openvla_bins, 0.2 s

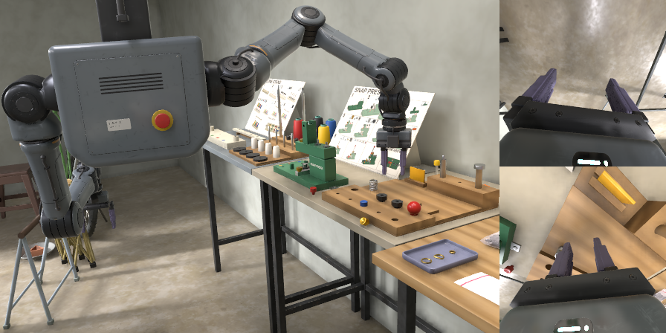R 428 10 1359, 7 96 27, 93 3 -36, 40. L -538 213 1628, 7 96 26, -98 12 -16, 94. Base. Camera 1268, -7 -96 -26

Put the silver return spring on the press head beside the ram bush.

116 126 126 128 128 128 93 128 128 128 128 128 128 255 128 128 128
